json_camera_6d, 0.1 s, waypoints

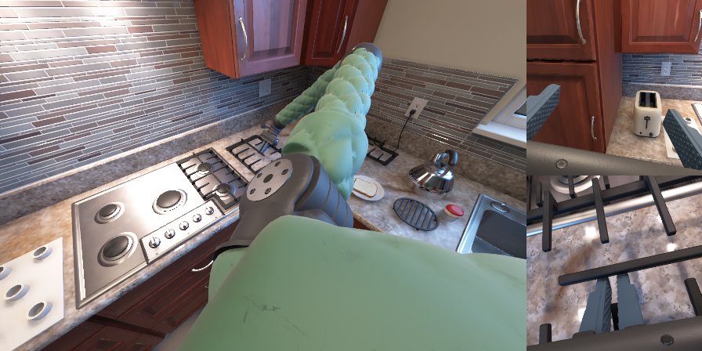R -14 -138 1039, -53 83 18, -63 -53 56, 8. L -643 435 -278, -77 -39 51, 63 -32 71, 110. Base. Head -74 44. Camera 703, 0 -72 -69
{"right": {"position": [-0.014, -0.138, 1.039], "rotation": [-0.558, -0.184, -0.809, -0.635, -0.534, 0.559], "gripper": 0.008}, "left": {"position": [-0.643, 0.435, -0.278], "rotation": [0.113, -0.864, -0.490, 0.628, -0.320, 0.709], "gripper": 0.110}, "base": [0.000, 0.000, 0.000], "head": [-1.298, 0.760]}

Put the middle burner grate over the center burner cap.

{"right": {"position": [-0.018, -0.143, 1.033], "rotation": [-0.547, -0.205, -0.812, -0.635, -0.531, 0.561], "gripper": 0.000}, "left": {"position": [-0.643, 0.435, -0.278], "rotation": [0.114, -0.863, -0.492, 0.628, -0.321, 0.709], "gripper": 0.110}, "base": [0.000, 0.001, 0.001], "head": [-1.284, 0.760]}
